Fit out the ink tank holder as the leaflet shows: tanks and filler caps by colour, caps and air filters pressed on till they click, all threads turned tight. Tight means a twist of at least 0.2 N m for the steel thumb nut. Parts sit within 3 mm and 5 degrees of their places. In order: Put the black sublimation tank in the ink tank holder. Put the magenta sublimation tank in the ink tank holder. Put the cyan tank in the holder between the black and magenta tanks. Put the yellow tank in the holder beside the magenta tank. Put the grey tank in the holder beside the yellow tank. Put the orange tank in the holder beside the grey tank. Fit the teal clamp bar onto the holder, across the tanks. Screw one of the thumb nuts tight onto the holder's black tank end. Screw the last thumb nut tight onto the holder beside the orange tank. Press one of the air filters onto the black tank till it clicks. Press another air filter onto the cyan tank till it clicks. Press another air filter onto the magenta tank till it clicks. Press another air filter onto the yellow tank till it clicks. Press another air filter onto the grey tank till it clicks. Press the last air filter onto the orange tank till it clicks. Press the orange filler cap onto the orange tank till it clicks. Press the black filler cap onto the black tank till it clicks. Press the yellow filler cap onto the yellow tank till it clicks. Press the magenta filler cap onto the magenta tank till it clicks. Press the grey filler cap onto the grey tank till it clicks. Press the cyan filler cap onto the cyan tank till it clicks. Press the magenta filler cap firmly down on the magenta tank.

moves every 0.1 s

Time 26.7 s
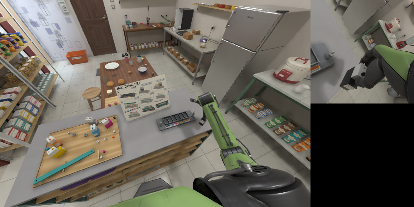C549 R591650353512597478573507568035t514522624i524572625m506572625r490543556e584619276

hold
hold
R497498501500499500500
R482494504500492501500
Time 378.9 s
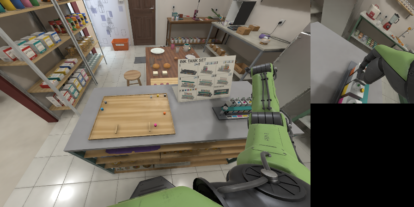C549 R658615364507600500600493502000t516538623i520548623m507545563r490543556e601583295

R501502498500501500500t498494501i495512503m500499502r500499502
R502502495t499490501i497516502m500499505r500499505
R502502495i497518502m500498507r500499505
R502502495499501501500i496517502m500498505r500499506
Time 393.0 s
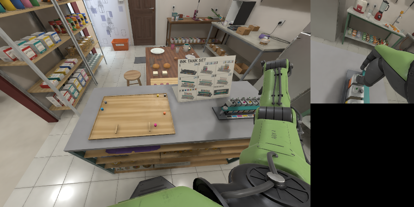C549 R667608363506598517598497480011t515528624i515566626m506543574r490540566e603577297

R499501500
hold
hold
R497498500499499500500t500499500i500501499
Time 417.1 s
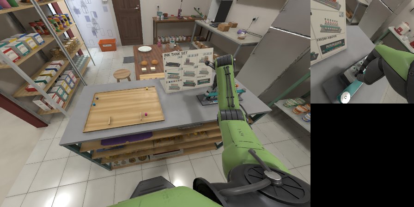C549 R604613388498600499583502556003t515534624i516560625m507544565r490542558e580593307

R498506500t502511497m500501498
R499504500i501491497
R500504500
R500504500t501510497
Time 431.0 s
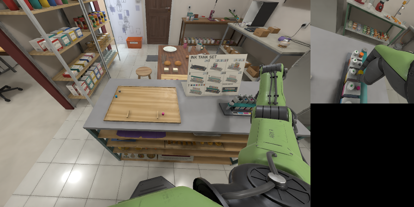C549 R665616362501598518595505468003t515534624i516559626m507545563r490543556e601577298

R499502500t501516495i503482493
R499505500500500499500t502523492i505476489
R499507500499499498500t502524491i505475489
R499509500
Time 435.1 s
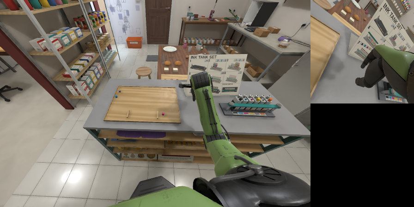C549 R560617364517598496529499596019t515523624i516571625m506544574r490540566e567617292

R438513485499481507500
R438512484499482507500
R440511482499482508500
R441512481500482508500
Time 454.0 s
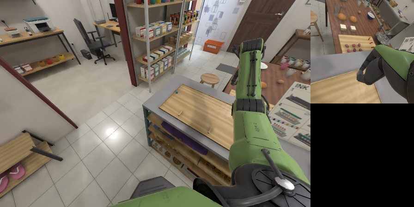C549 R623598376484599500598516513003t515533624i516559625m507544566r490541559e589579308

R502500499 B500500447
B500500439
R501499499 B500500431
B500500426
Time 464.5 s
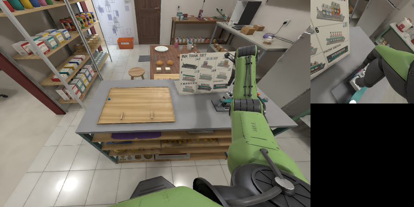C549 R622604384492599493589511543019t515523625i515571626m506543572r490540566e586580310

R435506516493479504500m500500502
R435507515494479504500
R435508514495479503500
R435508514496479503500
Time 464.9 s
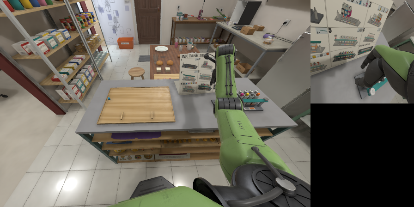C549 R595607390491598481571520567019t515523625i515571626m506543574r490540566e573584315

R435509513496479503500
R434510512497478503500
R434510512499478502500
R434510512501479502500
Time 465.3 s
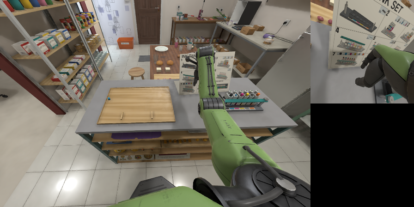C549 R568611394495597474546525585019t515523625i515571626m506543574r490540566e559588318

R434511512502479502500
R434512512504479502500
R435514514506480502500
R436516515508481502500
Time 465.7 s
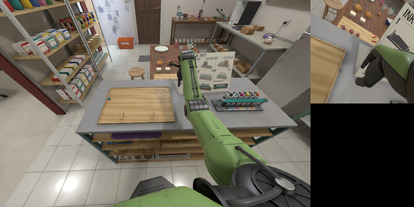C549 R541617400500598479517521596019t515523625i515571626m506543574r490540566e545591319

R437518516510481502500
R440518517512483502500
R447516515512486502500
R458514512511489502500
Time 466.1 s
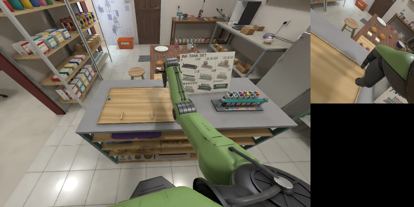C549 R516624407501600494492506599019t515523625i515571626m506543574r490540566e532594317

R475509507507494501500
R491503502503498501500
hold
hold
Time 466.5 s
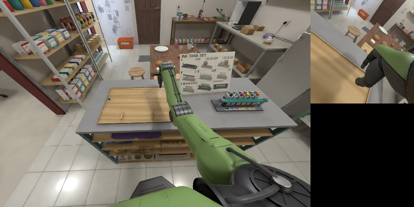C549 R510626409500600500486500599019t515523625i515571626m506543574r490540566e530595316

hold
R499500500
B500500503
B500500513
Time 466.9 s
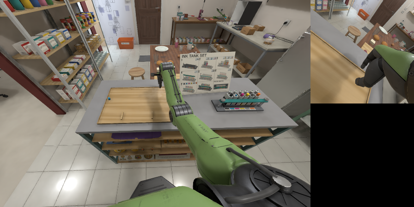C549 R510626409500600500486500599019t515523625i515571626m506543574r490540566e530595315

B500500528
R498500500 B500500544
B500500556
B500500566
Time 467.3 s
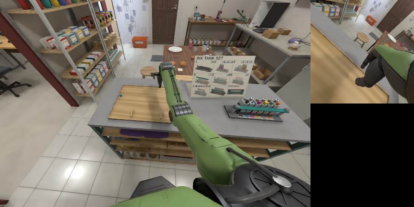C549 R509626409499600500486500599019t515523625i515571626m506543574r490540566e532595315

R500500500 B500500571
B500500575
R499499500 B500500575
B500500571
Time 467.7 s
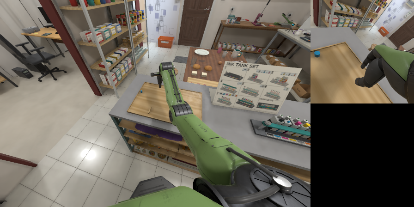C549 R509626409500600500486500599019t515523625i515571626m506543574r490540566e529595316

B500500565
B500500555
R501500500 B500500543
R501500500 B500500529
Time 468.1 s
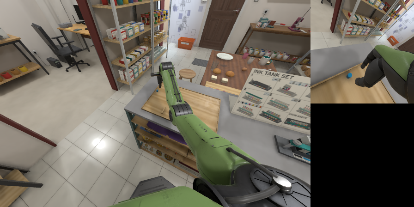C549 R510626409500600500486500599019t515523625i515571626m506543574r490540566e531595315

R501500500 B500500513
R502500499
hold
hold
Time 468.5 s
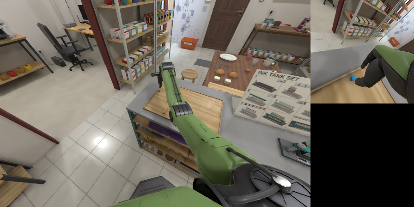C549 R510626409500600500487500599019t515523625i515571626m506543574r490540566e529595316

hold
hold
R501512501
R502522501
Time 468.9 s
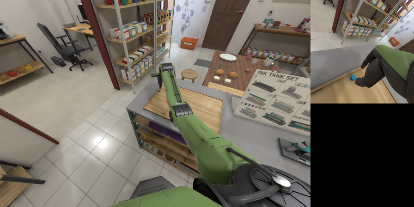C549 R510630409500600500487500599019t515523625i515571626m506543574r490540566e530596316

R501519501
R500506501500500500500
hold
hold
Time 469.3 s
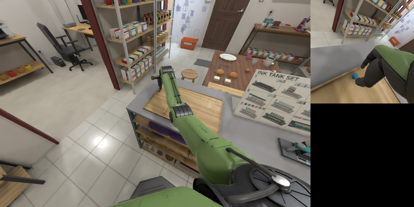C549 R510632409500600500487500599019t515523625i515571626m506543574r490540566e530596315

R500508499t500502499i500497499
R499516499t500506500i500493500
R499519499t500513500i501487500
R499515500
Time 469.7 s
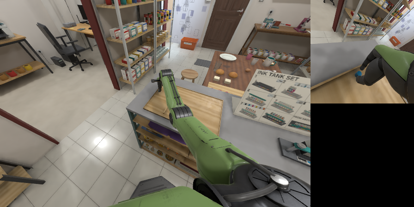C549 R510638409500600500487500599010t515529625i515564626m506543574r490540566e530598314

R500509500t500505500
Rt500501499i500496499
Rt501506497i501492497m500500498r500500498
Rt501507497m500500497r500500497
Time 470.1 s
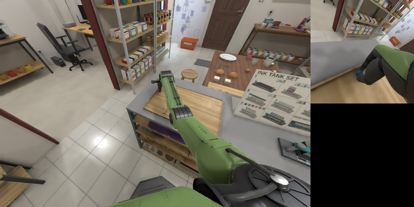C549 R510640409500600500487500599003t515532624i516558626m506543573r490540565e530598314

Rt501508498i501492498m500500497
R500498499t501507499m500500497r500500497
R500486499m500500497r500500497
R499475500m500500497
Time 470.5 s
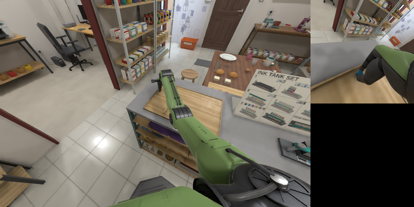C549 R510636409500600500487500599004t515532625i516558626m506544569r490540561e530598314

R499478501m500500497r500501497
hold
Rm500500497
hold
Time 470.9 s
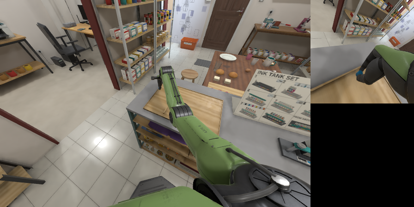C549 R510632409500600500487500599004t515532625i516558626m506544567r490541559e530597315

hold
hold
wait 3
R517488497497506500500
R535477495494512501500
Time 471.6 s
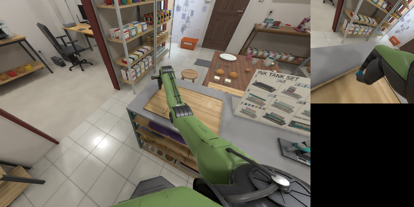C549 R512631408500600498489502599004t515532625i516558626m507544565r490541559e531596315

R549473494494515500500
R554476492493516499500
R557476490494516499500
R558476489495517499500
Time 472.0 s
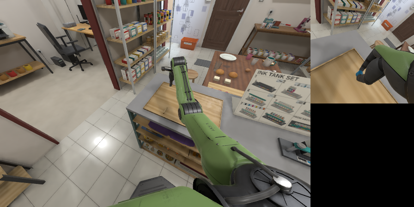C549 R531621406498600490509510599004t515532625i516558626m507544565r490541559e541594317

R557479488496517499500
R558478488497517498500
R558479486498517498500
R556479486498516498500
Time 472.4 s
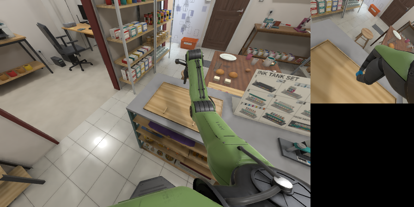C549 R558611400497599486537514592004t515532625i516558626m507544565r490541559e554591317

R549482487499514498500
R539485489500512498500
R522492493500507499500
R508497496
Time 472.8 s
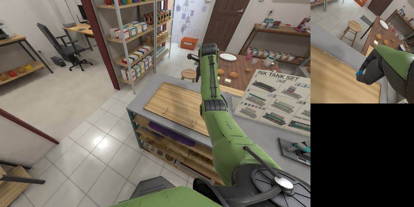C549 R574605396496599486552514584004t515532625i516558626m507544565r490541559e563589317

hold
hold
hold
hold
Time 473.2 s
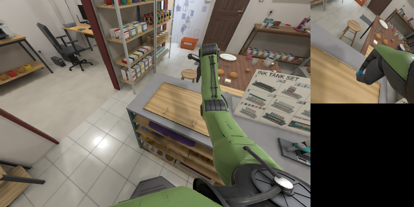C549 R574605395497599486552514584004t515532625i516558626m507544565r490541559e563589317

hold
R500500501
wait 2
R500500500
hold
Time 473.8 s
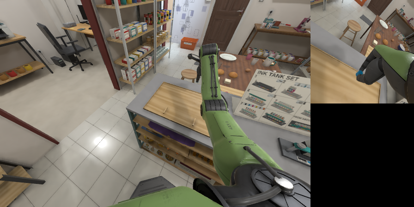C549 R574605395497599486552514584004t515532625i516558626m507544565r490541559e563589317

B500500497
B500500489
B500500475
R502500499 B500500461
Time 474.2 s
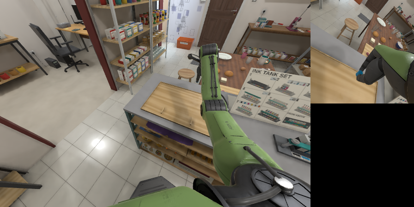C549 R574605395497599486552514584004t515532625i516558626m507544565r490541559e564589316

B500500449
B500500440
R500499500 B500500432
R500499500 B500500427
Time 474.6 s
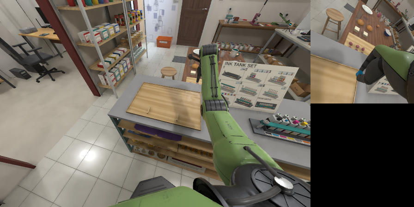C549 R575605395497599486552514584004t515532625i516558626m507544565r490541559e563589316

R501499499 B500500423
R501500499 B500500421
B500500422
B500500427
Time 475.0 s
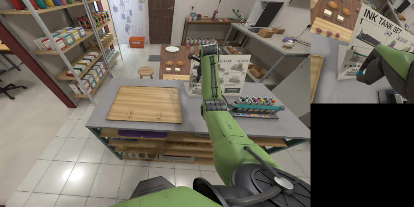C549 R575605395497599486552514584004t515532625i516558626m507544565r490541559e561589318

R499499500500500500500 B500500432
B500500440
R499500499 B500500451
B500500463
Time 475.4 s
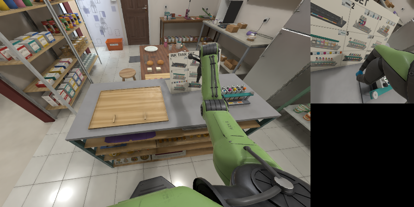C549 R575605395497599486552514584004t515532625i516558626m507544565r490541559e563588317

R498500500 B500500475
B500500488
R498500501
hold
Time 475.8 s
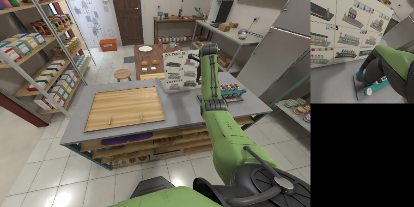C549 R574605395497599486552514584004t515532625i516558626m507544565r490541559e563589317

hold
hold
hold
R515499498501505499500
R532498497503509498500
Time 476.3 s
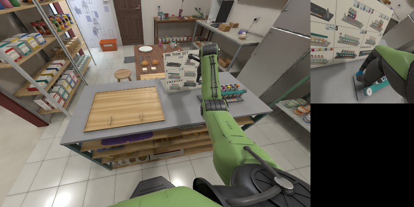C549 R576605395497599486554513583004t515532625i516558626m507544565r490541559e565589316

R546497495504513498500
R552498493504515498500
R554499492505517498500
R553501491506517497500t499508498m500501500r500501499
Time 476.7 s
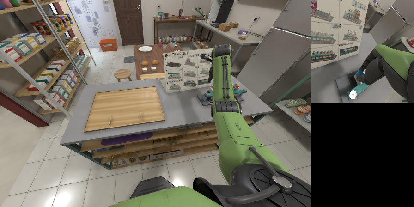C549 R594604393498600492568507573004t515532625i516558626m507544565r490541559e575587313

R550505491506516498500
R543510491505515498500
R527519493503511499500
R512524495501505499500t502507498
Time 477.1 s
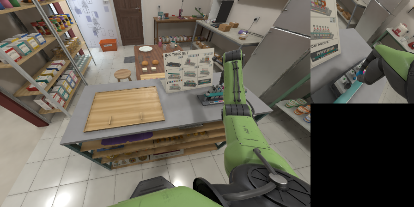C549 R614608390499600500584500554004t513533625i516558626m507545565r490542558e583588308

R502517497
R500506499
R500500500500500500500
hold
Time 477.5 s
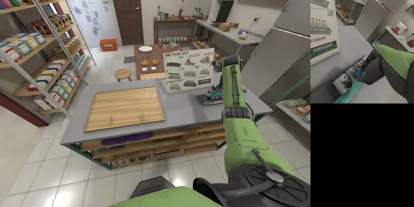C549 R615613390500600500585500553004t514532624i516558626m507545565r490542558e583590307

R499500499t502509498i501491497
R497502499t502511497i502490496m500500499r500500499
R497503499m500500498r500501499
R497503500r500501499
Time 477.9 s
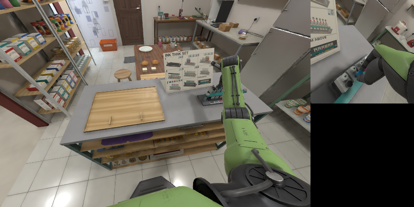C549 R615613389500600500585500553004t514532624i516558626m507545565r490542557e583590307

Rt502513496i501489496r500501499
R499502500m500500499
R500503500
R500504500i502488496
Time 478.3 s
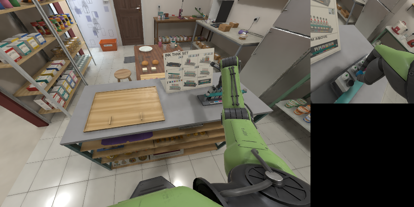C549 R614615389500600500585500553003t514533624i516558625m507545563r490543556e583591307

R500504500
hold
hold
hold
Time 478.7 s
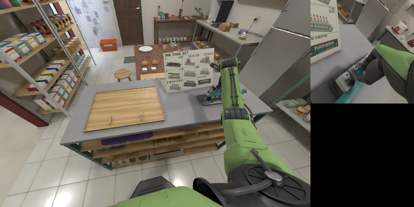C549 R614616389500600500585500553003t514533624i516558626m507545563r490543556e583591306

hold
hold
hold
R500499499
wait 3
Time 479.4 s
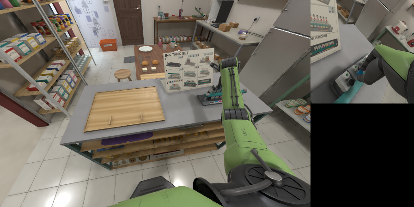C549 R614615389500600500585500553003t514533624i516558626m507545563r490543556e583591306

R500502500t503517494i503484494
R499504500500501501500t503518494i503483494
R499506499i503482493
R500506500
